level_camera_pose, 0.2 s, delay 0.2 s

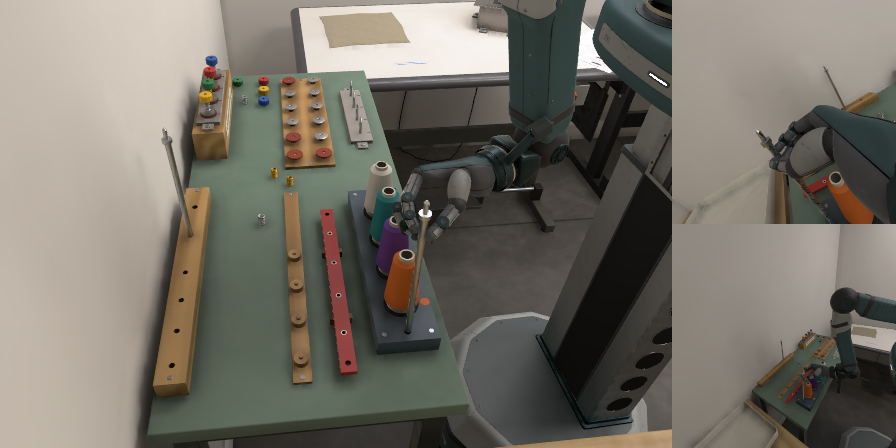R 110 449 489, -36 24 -90, -93 -1 37, 5, tips 15 35 124, 21 56 123, 4 55 121. Base. Camera 1513, 0 67 74, 100 0 0
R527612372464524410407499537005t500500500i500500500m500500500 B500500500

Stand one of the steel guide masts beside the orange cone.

R527613372464524410407499537000t501508498i500496499m500497499
